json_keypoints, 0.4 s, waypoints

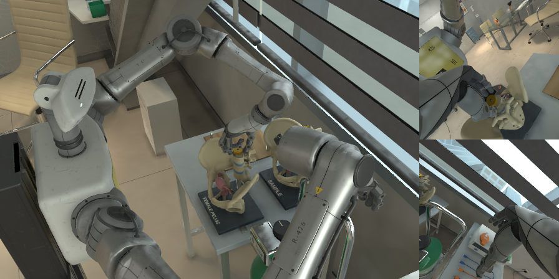R 531 -418 464, 0 0 -100, 100 0 0, 104, tips 9 -10 133, 25 112 135, 7 113 135, -11 113 131. L 520 59 251, -4 3 -100, 92 -38 -5, 33, tips 15 -26 134, 25 -75 135, 7 -75 135, -11 -44 71. Base. Camera 120 -849 1117, 25 73 -64, 93 -37 -7
{"right": {"points": [531.0, -418.3, 583.9, 468.9, -418.1, 464.0, 592.6, -418.1, 463.8], "thumb": [8.8, -10.0, 133.1], "index": [24.9, 112.2, 134.9], "middle": [6.5, 112.7, 135.3], "ring": [-11.4, 113.1, 131.4]}, "left": {"points": [524.5, 56.1, 370.7, 544.1, 49.3, 249.6, 495.6, 69.6, 252.0], "thumb": [14.6, -26.4, 134.4], "index": [25.3, -75.2, 135.2], "middle": [6.8, -75.2, 135.1], "ring": [-10.6, -43.6, 71.2]}, "base": [0.0, 0.0, 0.000]}

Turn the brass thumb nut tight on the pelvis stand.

{"right": {"points": [530.8, -418.2, 584.0, 468.7, -418.0, 464.1, 592.4, -418.0, 463.9]}, "left": {"points": [525.2, 63.6, 371.1, 542.2, 74.8, 250.0, 498.0, 46.4, 252.6], "thumb": [14.4, -26.5, 134.4], "middle": [6.7, -76.0, 135.2], "ring": [-10.6, -43.6, 71.3]}, "base": [-0.1, -0.1, 0.000]}
